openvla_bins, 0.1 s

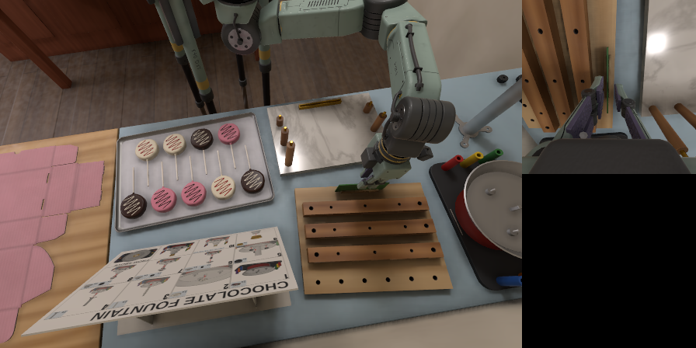R 265 11 632, 4 40 92, -4 -92 40, 18. Base. Camera 694, -4 -40 -92

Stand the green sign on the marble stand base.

128 130 133 128 128 128 38 128 128 128
